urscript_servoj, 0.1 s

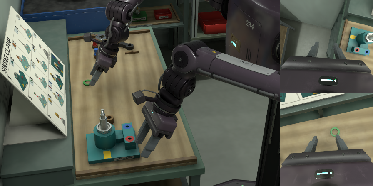R joints 102 71 -114 110 -60 -25 -37, 529 -365 59, 46 -16 -87, -32 -95 1, 57. L joints 114 52 -104 115 -74 -8 -31, 537 194 188, 47 -3 -88, -6 -100 0, 46. Torso joints 725. Base. Camera 832 1047 1010, -26 -77 -58, -94 35 -3
servoj([1.7761, 1.2393, -1.9895, 1.9246, -1.0427, -0.4374, -0.6470]) # right
rq_move(124) # right
servoj([1.9951, 0.9073, -1.8112, 2.0102, -1.2931, -0.1479, -0.5418]) # left
rq_move(148) # left
set_torso([0.725])
set_base([0.000, 0.000, 0.0000])

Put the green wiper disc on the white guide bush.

servoj([1.7610, 1.2843, -1.9897, 1.8879, -1.0103, -0.4374, -0.6992]) # right
servoj([1.9947, 0.9072, -1.8117, 2.0090, -1.2927, -0.1483, -0.5426]) # left
set_base([0.000, 0.000, 0.0001])
